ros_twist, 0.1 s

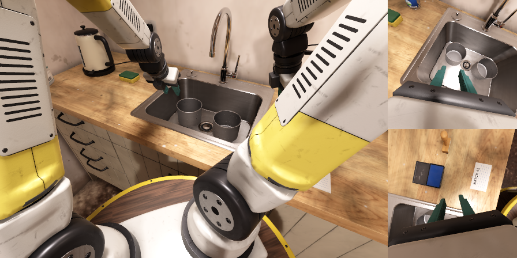R 300 -452 1054, -9 -26 -96, -94 34 0, 39. L 578 -147 1024, 47 -33 -82, -56 -83 0, 38. Camera -58 -28 1408, 70 -23 -68, -32 -95 0

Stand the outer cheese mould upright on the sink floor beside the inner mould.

right_twist: {linear: {x: 0.000, y: 0.000, z: 0.000}, angular: {x: 0.00, y: 0.00, z: 0.00}}
right_gripper: {position: 0.039}
left_twist: {linear: {x: 0.000, y: 0.000, z: 0.000}, angular: {x: 0.00, y: 0.00, z: 0.00}}
left_gripper: {position: 0.038}
